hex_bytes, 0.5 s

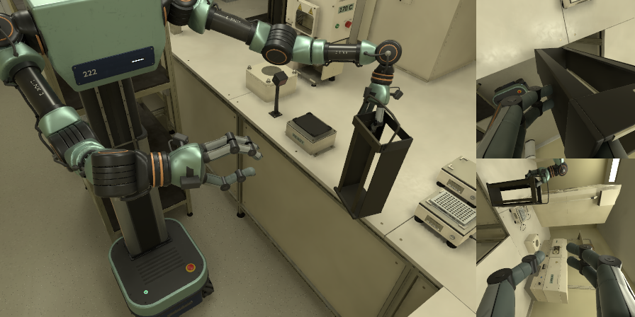R 21 447 489, 95 15 27, 15 -99 1, 33, tips 0 -25 146, 12 24 147, -12 25 146. L 400 678 888, -11 94 -32, 20 -29 -93, 0, tips 0 7 145, 12 -11 146, -12 -8 146. Camera 1008, 0 67 75, 100 0 0

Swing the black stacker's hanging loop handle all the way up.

8008007FF800800800BC9800800800800800800800800800A4230171C7BE84C6D1FFF800800800800800800800800800
